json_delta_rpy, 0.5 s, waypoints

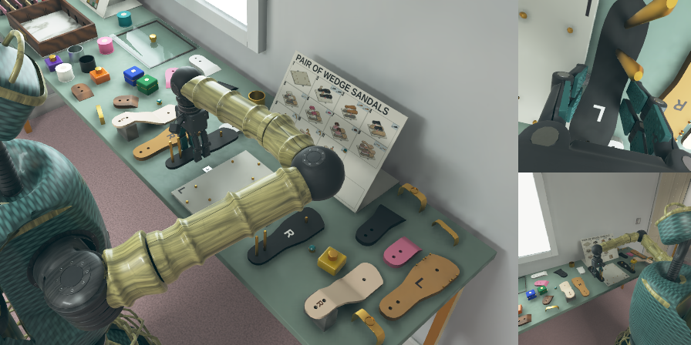R 561 120 80, 1 0 -100, 0 100 0, 55. Base. Camera -60 -898 1138, 46 54 -70, 76 -65 0

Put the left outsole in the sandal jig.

{"arm": {"position": {"x": -1.6, "y": -96.9, "z": -6.4}, "rotation": {"roll": 0.0, "pitch": 0.0, "yaw": -0.5}, "grip": 0.48}, "base": {"forward": 0.1, "left": 0.0, "turn_left": 0.0}}
